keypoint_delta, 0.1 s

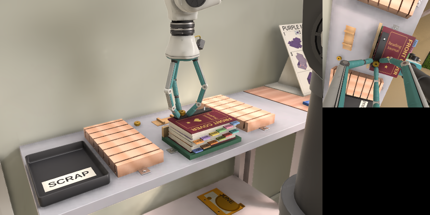R 50 279 708, 0 100 0, 33 0 -94, 24, tips 0 -19 199, 16 9 200, -16 9 200. Base. Camera 1144, -1 35 94, 100 2 0

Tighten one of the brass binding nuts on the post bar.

R500499501475500485525500512t500501500i500500500m500500500
